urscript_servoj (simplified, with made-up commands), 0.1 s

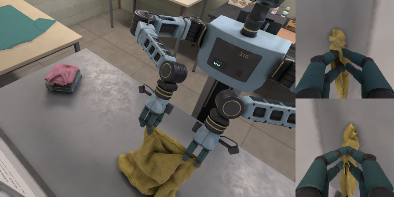R joints 105 31 -99 97 -104 76 68, 573 -91 230, 48 0 -88, -88 0 -48, 0, tips 19 -1 129, 19 6 133, -19 5 133, -19 -7 131. L joints 108 32 -102 98 -102 74 68, 572 97 230, 47 0 -88, 88 0 47, 0, tips 19 -2 128, 19 -11 133, -19 -4 131, -19 7 130. Torso joints 680. Base. Camera 883 108 787, -56 -38 -74, -64 77 9
right: servoj([1.8340, 0.5440, -1.7221, 1.6958, -1.8126, 1.3292, 1.1951])
right: rq_move(255)
right: set_thumb([0.019, -0.001, 0.129])
right: set_index([0.019, 0.006, 0.133])
right: set_middle([-0.019, 0.005, 0.133])
right: set_ring([-0.019, -0.007, 0.131])
left: servoj([1.8804, 0.5576, -1.7777, 1.7080, -1.7750, 1.2942, 1.1930])
left: rq_move(255)
left: set_thumb([0.019, -0.002, 0.128])
left: set_index([0.019, -0.011, 0.133])
left: set_middle([-0.019, -0.004, 0.131])
left: set_ring([-0.019, 0.007, 0.130])
set_torso([0.680])
set_base([0.000, 0.000, 0.0000])

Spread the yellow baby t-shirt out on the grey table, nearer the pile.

right: servoj([1.8112, 0.5907, -1.7565, 1.8353, -1.8694, 1.3166, 1.3010])
right: set_thumb([0.018, 0.034, 0.097])
right: set_index([0.019, -0.045, 0.069])
right: set_middle([-0.019, -0.046, 0.069])
right: set_ring([-0.019, 0.042, 0.074])
left: servoj([1.8581, 0.6089, -1.8090, 1.8532, -1.8396, 1.2828, 1.3013])
left: set_thumb([0.018, -0.035, 0.097])
left: set_index([0.019, 0.042, 0.072])
left: set_middle([-0.019, 0.043, 0.073])
left: set_ring([-0.019, -0.039, 0.078])
set_base([0.000, 0.000, -0.0001])
